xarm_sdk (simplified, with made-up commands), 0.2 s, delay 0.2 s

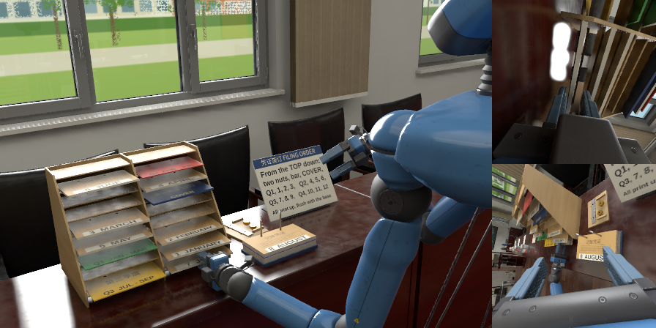R 589 -87 1031, 49 70 -51, 25 -68 -69, 94. L 678 341 803, 99 -4 -11, 11 -1 99, 26. Base. Camera -483 953 1509, 79 -53 -30, -57 -82 -3
right.set_servo_cartesian([588.9, -86.7, 1031.4, -126.6, -30.6, -14.1])
right.set_gripper_position(850)
left.set_servo_cartesian([678.0, 340.7, 802.7, 96.1, -0.4, 87.7])
left.set_gripper_position(238)
base.move(0.0, 0.0, 0.0)

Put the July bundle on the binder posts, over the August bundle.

left.set_servo_cartesian([685.5, 340.9, 806.8, 93.2, -0.1, 87.7])
left.set_gripper_position(184)
base.move(0.0, -0.1, 0.0)
